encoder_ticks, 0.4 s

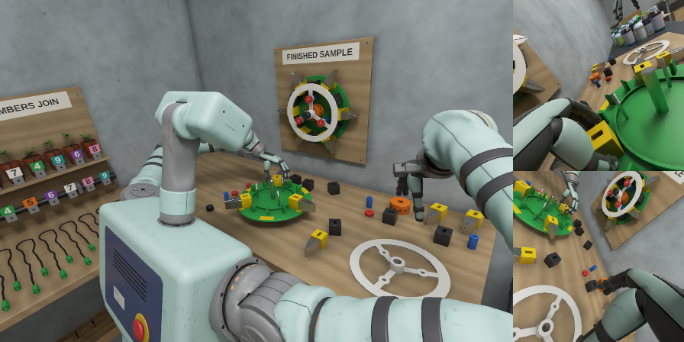R joints 13 112 32 112 141 -79 24, 469 -303 1038, 0 0 -100, 82 57 0, 81, tips 13 -10 103, 18 89 104, 3 90 105. L joints 96 74 -69 90 148 -65 -10, 591 164 919, -15 -25 -96, -50 85 -15, 38, tips 10 -13 105, 19 -64 105, 4 -64 105. Torso joints 117. Base. Camera -80 -425 1363, 63 66 -41, 68 -73 -11
2194,3322,2410,3324,3657,1150,2323,81,13,-10,103,18,89,104,3,90,105,3139,2886,1258,3068,3728,1312,1930,38,10,-13,105,19,-64,105,4,-64,105,117,0,0,2048

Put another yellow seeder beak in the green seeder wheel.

2195,3321,2410,3324,3657,1149,2323,81,13,-10,103,18,89,104,3,90,105,3155,2889,1263,3062,3738,1291,1947,43,12,-11,105,19,-67,105,5,-67,105,117,0,0,2048
